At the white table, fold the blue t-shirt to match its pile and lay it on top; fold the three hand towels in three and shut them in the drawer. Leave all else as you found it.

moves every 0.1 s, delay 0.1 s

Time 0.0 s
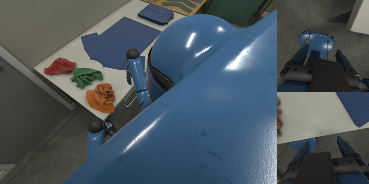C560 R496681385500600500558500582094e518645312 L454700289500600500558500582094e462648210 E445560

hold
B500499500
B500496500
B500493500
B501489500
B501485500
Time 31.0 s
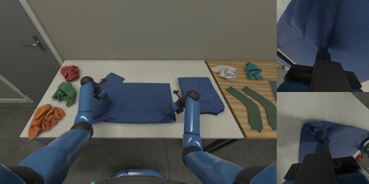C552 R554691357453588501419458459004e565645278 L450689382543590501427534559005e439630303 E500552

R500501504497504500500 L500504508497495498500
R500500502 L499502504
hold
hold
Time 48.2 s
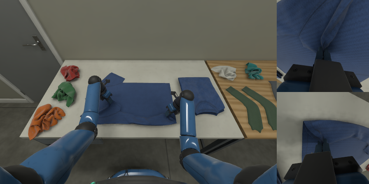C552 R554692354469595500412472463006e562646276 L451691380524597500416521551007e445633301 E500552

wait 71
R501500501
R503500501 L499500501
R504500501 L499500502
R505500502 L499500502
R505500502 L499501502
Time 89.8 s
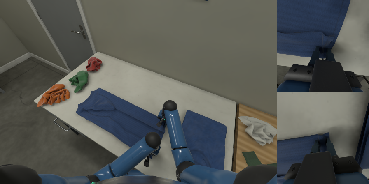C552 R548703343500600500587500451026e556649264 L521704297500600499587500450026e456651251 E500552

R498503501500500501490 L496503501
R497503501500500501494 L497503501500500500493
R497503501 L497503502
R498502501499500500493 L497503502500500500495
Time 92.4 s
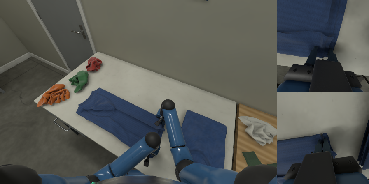C552 R546704344500600500587500451008e556649265 L521704296500600500587500450046e456651251 E500552

L503502498
L502502499
L501501500
L500496500
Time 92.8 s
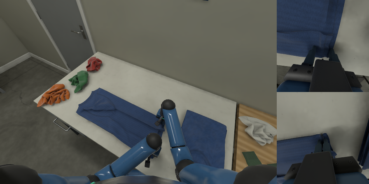C552 R546704344500600500587500451008e556649265 L522704296499600500587501450046e456651251 E500552

L498491498500500500504
L494491496
L492495495
L493501495
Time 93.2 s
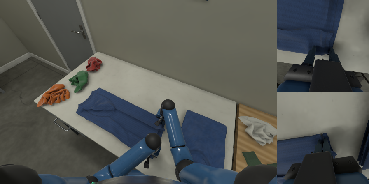C552 R546703344500600500587500451008e555649265 L520700294499600500587501450047e454651249 E500552

L496506497
L498508499
L499507500
L500504500
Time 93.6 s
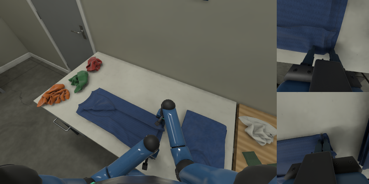C552 R546704344500600500587500451008e556649265 L518703293499600500587501450050e453651248 E500552

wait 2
L500501501
L500502501
hold
L500503500
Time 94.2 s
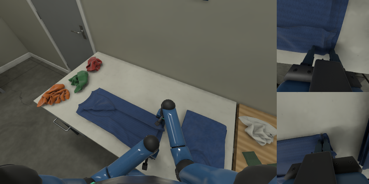C552 R546704344500600500587500451008e556649265 L518704293499600500587501450050e453651249 E500552

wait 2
L500503501499500500490
L499503501499500500490
L498503501500500500490
L497503502500500500490
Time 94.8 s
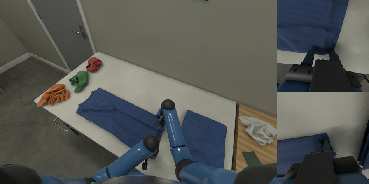C552 R546704344500600500587500451008e556649265 L518704294499600500587501450041e453651249 E500552

L497503502500500500490
L497503501499500500490
L497503501499500500490
L497503501
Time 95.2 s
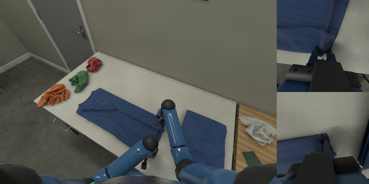C552 R546704344500600500587500451008e556649265 L517704294500600500587500450024e453651248 E500552

L497503501500500500490
L497503502500500500490
L497503502500500500493
L497503502500500500493
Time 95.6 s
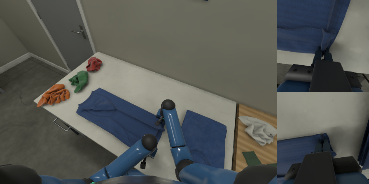C552 R546704344500600500587500451008e556649265 L516704295500600500587500450009e452651248 E500552

L497503502
L497503502
L497503501
hold
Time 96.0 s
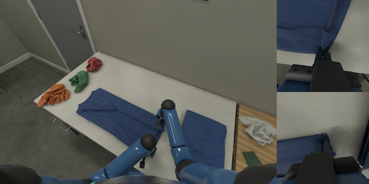C552 R546704344500600500587500451008e555649265 L515704295500600500587500450008e451651248 E500552

hold
L498504500
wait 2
R498497501501500501500 L497497501
R496490502502500502500 L495490502501499500500
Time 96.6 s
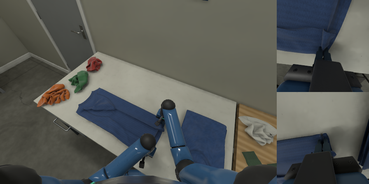C552 R546703344500600500587501451008e555649265 L515703295500600500587500450008e451651247 E500552

R494481504504500502500 L494481504503499498500
R492474504506500502500 L492474504505500497500
R491471504506500502500 L491471504506500497500
R490471505506500501500 L491472504506500497500
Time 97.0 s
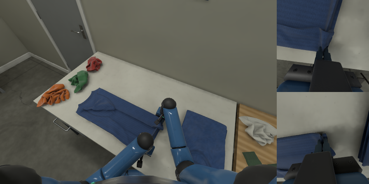C552 R543694345497600507587507451008e555649263 L512694296504600506587500451008e448651244 E500552

R490472506507499500500 L491472505507500496500
R490472507508499500500 L490472506508500496500
R489472507508500499500 L489473507508500496500
R489473507508500498500 L489473507508500495500
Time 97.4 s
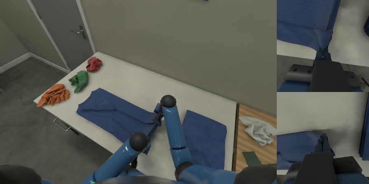C552 R538682348496598518587512453008e554649263 L508682299510598517587500451008e443651241 E500552

R487474507508499497500 L487474507508499495500
R486475507508500496500 L486475508509500496500
R485476508508500496500 L485477509509500496500
R484478510508500496500 L484478509508500496500
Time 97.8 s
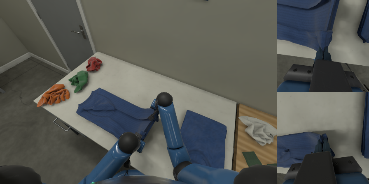C552 R532670351501595530588513454008e552649265 L502670302517594529587500451008e439650236 E500552

R484480510507500496500 L484480509507500496500
R485483509506500496500 L485483509506500497500
R488488507505500497500 L488488507505500498500
R492492504504500499500 L492492504503500498500
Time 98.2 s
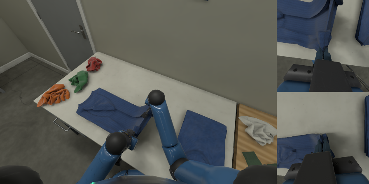C552 R526662355507592539589512456008e548648269 L495662306522590538587500451008e437649231 E500552

R496496502 L496496502
R499498501501499500500 L499499501501499500500
hold
hold
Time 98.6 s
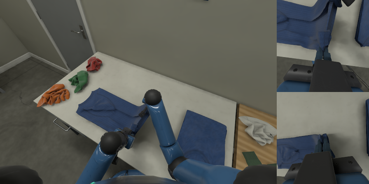C552 R524660356507591542589513457008e548648269 L494661307523589540587500451008e437648230 E500552

hold
L500499499
hold
hold
L500500500
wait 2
B502504500
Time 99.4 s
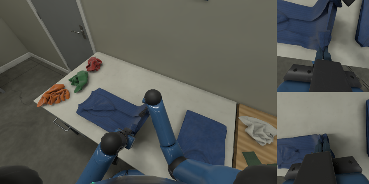C552 R524660356507591542589513457008e548648269 L494661307523589540587500451008e437648230 E500552

B506511500
B512521500
R497501502 B517531500
B522540500
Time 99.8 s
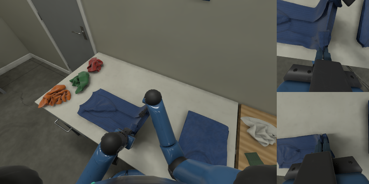C552 R523660357507590542589514457008e544648271 L493660308522589541587501451008e432649232 E500552

B526547501
B529552501
B531554500
B531556499
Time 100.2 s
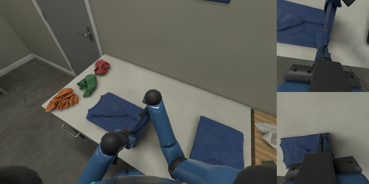C552 R524661356507591542589513457008e545648271 L494661307523589540587500451008e434648231 E500552

B531556500
B530554500
B528549500
B524544500
